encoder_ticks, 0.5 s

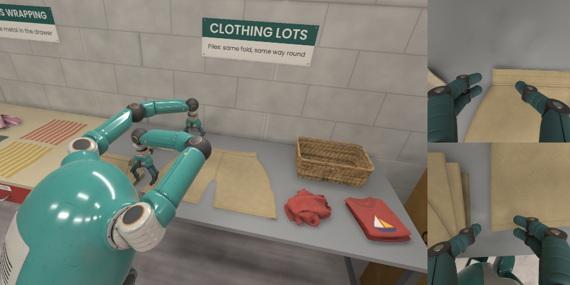R joints 136 14 -82 98 -77 80 -13, 302 166 59, 0 0 -100, 57 -82 0, 53, tips 0 -38 145, 12 32 146, -12 32 146. L joints 120 56 -88 52 -87 81 -34, 713 316 71, 17 12 -98, 57 -82 0, 55, tips 0 36 145, 12 -35 146, -12 -35 146. Torso joints 357. Base. Camera -94 -695 828, 59 62 -52, 74 -67 4
3594,2206,1113,3165,1176,2955,1904,53,0,-38,145,12,32,146,-12,32,146,3408,2689,1046,2636,1060,2972,1664,55,0,36,145,12,-35,146,-12,-35,146,357,0,0,2048

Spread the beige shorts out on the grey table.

3590,2202,1089,3169,1167,2931,1906,55,0,-37,145,12,36,146,-12,36,146,3388,2688,1045,2642,1055,2949,1671,55,0,37,145,12,-36,146,-12,-36,146,356,0,0,2048
